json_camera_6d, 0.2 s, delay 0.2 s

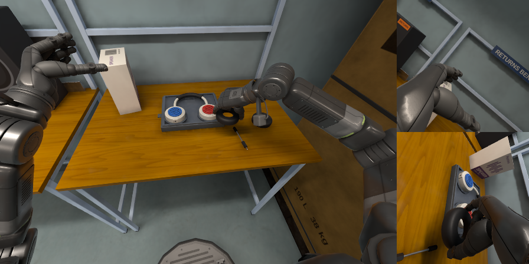R 111 -66 578, 11 35 93, -96 -22 19, 58, tips 15 -4 125, 16 96 126, 6 44 68, -10 41 61, -21 40 55. L -256 -177 342, 59 -58 56, 76 63 -15, 96, tips 15 12 123, 21 -106 124, 4 -106 125, -13 -107 122, -28 -104 102. Base. Camera 490, 1 -68 -73
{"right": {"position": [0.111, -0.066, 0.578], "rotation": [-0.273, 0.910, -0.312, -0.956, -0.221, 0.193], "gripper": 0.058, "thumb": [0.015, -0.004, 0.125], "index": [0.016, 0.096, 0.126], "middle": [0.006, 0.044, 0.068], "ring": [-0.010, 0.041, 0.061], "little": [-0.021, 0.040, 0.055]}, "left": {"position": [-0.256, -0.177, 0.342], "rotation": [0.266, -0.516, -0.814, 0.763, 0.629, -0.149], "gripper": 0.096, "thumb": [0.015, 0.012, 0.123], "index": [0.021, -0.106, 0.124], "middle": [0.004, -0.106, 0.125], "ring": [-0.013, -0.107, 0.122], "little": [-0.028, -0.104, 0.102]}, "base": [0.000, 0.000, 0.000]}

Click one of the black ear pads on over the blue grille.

{"right": {"position": [0.009, -0.093, 0.601], "rotation": [-0.177, 0.932, -0.316, -0.982, -0.145, 0.121], "gripper": 0.043, "thumb": [0.015, 0.002, 0.125], "index": [0.016, 0.090, 0.126], "middle": [0.006, 0.044, 0.069], "ring": [-0.010, 0.041, 0.061], "little": [-0.021, 0.040, 0.055]}, "left": {"position": [-0.257, -0.177, 0.342], "rotation": [0.266, -0.515, -0.815, 0.763, 0.629, -0.149], "gripper": 0.096, "thumb": [0.015, 0.012, 0.123], "index": [0.021, -0.106, 0.124], "middle": [0.004, -0.106, 0.125], "ring": [-0.013, -0.107, 0.122], "little": [-0.028, -0.104, 0.102]}, "base": [0.000, 0.000, 0.000]}
